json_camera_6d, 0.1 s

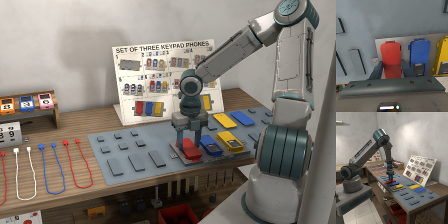R 69 109 1317, -1 89 45, 93 -15 32, 49. Base. Camera 716, 2 -90 -44
{"arm": {"position": [0.069, 0.109, 1.317], "rotation": [-0.358, -0.429, 0.829, 0.934, -0.151, 0.324], "gripper": 0.049}, "base": [0.000, 0.000, 0.000]}

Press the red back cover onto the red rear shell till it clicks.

{"arm": {"position": [0.069, 0.109, 1.316], "rotation": [-0.357, -0.424, 0.832, 0.934, -0.150, 0.325], "gripper": 0.044}, "base": [0.000, 0.000, 0.000]}
